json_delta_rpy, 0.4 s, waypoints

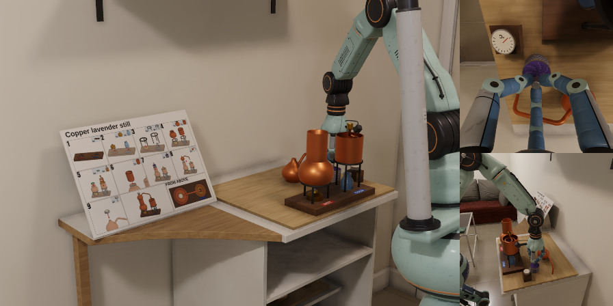R 428 -148 87, 0 0 -100, 50 86 0, 9, tips 0 -13 145, 11 6 145, -11 6 145. Base. Camera -761 1359 640, 72 -64 -27, -66 -75 0

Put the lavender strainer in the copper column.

{"arm": {"position": {"x": -3.1, "y": 41.1, "z": 134.0}, "rotation": {"roll": 0.0, "pitch": -0.1, "yaw": 0.0}, "grip": 0.00, "thumb": {"thumb_x": 0.0, "thumb_y": 6.0, "thumb_z": -2.7}, "index": {"index_x": -7.8, "index_y": -4.6, "index_z": -4.5}, "middle": {"middle_x": 8.2, "middle_y": -4.5, "middle_z": -4.5}}, "base": {"forward": 0.0, "left": -0.1, "turn_left": 0.0}}
